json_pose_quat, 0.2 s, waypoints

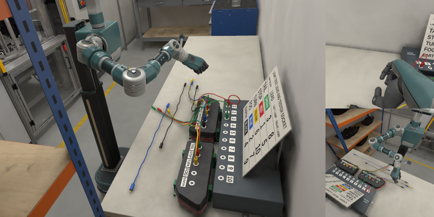R 568 77 168, 10 51 -85, 98 -18 1, 11, tips 17 29 107, 18 65 107, 7 44 74, -10 40 66, -21 39 59. Base. Camera 776 -1198 788, -28 79 -55, 96 27 -10
{"arm": {"position": [0.568, 0.077, 0.168], "rotation": [0.172, -0.738, -0.618, -0.210], "gripper": 0.011, "thumb": [0.017, 0.029, 0.107], "index": [0.018, 0.065, 0.107], "middle": [0.007, 0.044, 0.074], "ring": [-0.010, 0.040, 0.066], "little": [-0.021, 0.039, 0.059]}, "base": [0.000, 0.000, 0.000]}

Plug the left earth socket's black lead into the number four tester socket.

{"arm": {"position": [0.545, 0.124, 0.148], "rotation": [0.178, -0.722, -0.637, -0.205], "middle": [0.007, 0.043, 0.074]}}
